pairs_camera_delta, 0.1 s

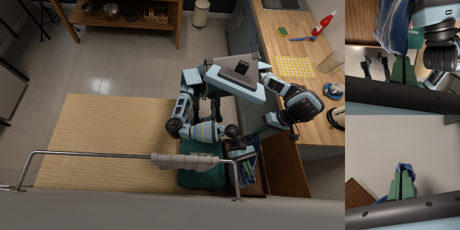R 353 272 722, 29 93 -25, -96 27 -9, 3. L 409 77 765, -42 47 77, -90 -27 -33, 3. Base. Camera 1131, 4 -42 -91

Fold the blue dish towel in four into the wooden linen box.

R: position x=-5 y=+4 z=+2 rotation rx=-0.4 ry=-0.5 rz=+1.3 grip=-3 | L: position x=-2 y=-3 z=-1 rotation rx=-0.1 ry=-0.1 rz=+0.1 grip=-3 | base forward=+0 left=+0 turn_left=+0.0
